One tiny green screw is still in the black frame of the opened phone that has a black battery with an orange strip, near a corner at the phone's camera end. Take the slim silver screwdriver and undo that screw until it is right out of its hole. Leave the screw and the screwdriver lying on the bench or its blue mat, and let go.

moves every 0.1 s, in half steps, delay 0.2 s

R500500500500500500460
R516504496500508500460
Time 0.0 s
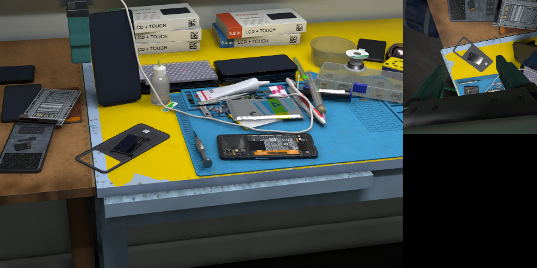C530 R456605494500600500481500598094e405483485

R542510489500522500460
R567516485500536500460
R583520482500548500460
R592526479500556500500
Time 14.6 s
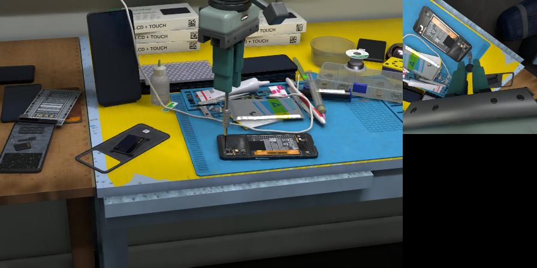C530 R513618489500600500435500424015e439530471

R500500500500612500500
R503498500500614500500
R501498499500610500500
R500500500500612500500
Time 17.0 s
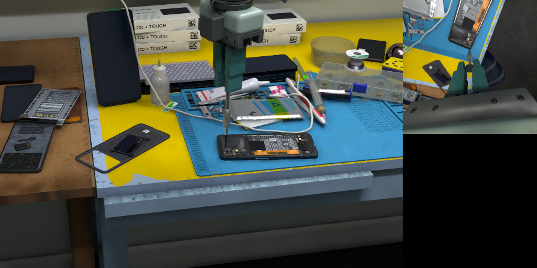C530 R513618489500600500543500410015e437532497

hold
R500500500
hold
R500502500500500500500
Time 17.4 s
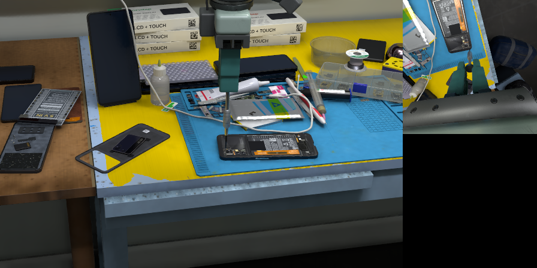C530 R513618489500600500504500400015e437532499

R500510500
R500516500
R500514500
R500510500
R500506500
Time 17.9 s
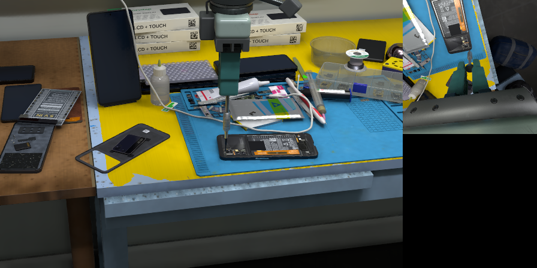C530 R513621489500600500504500400015e437534499

R500504500500492500500
R500504500500454500500
R501504501500412500500
R500504500500392500500
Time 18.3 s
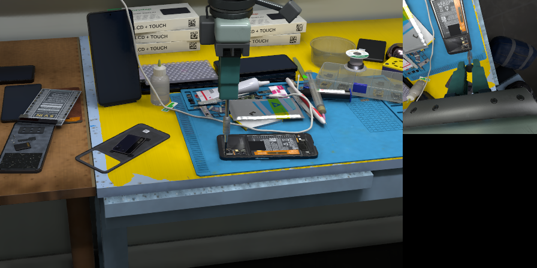C530 R513621489500600500511500401015e438534498

R499504499501388499500
R500504500500388500500
R500504500500388500500
R499504499500388500500
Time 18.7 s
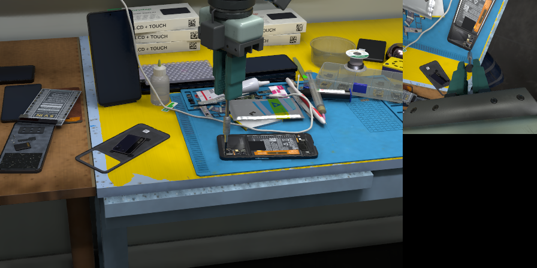C530 R513621489500600500571500430015e438532495

R499504499500386500500
R499504499500384500500
R500504500500388500500
R500504500500386500500
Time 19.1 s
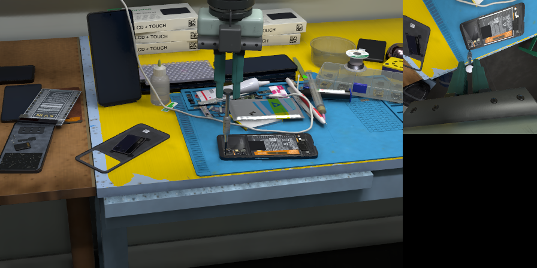C530 R513621489500600500599500516015e438530490

R501504499500386500500
R500504500500386500500
R500504500500386500500
R500504500500386500500
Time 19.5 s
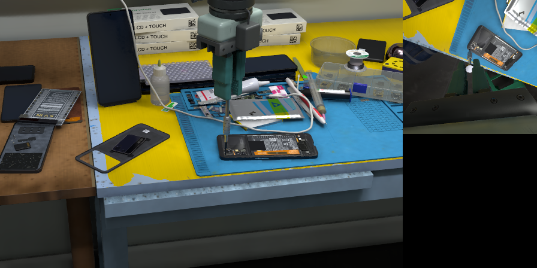C530 R513622489500600500554500584015e439530486

R500504500500386500500
R500504500500388500500
R499502499500386500500
R499504499500388500500
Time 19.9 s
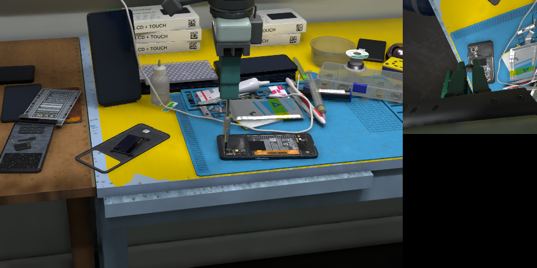C530 R513622489500600500484500599015e439530482

R500504500499386501500
R500502500499388501500
R500504500500384500500
R499504499501386499500
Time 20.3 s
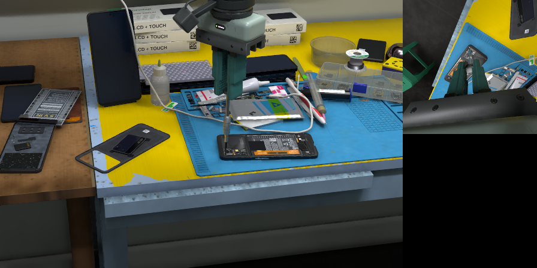C530 R513622489500600500411500546015e440531477

R500502500500388500500
R500502500500386500500
R500504500500386500500
R499504499501388499500
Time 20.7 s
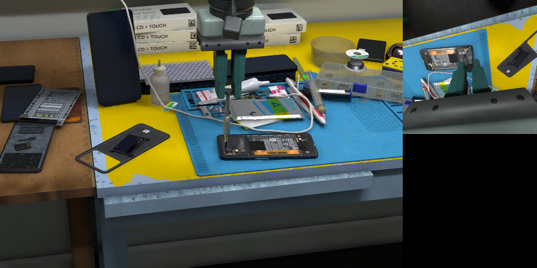C530 R513621489500600500403500474015e440531473

R499502499501394499500
R500502500500432500500
R500504500500476500500
hold
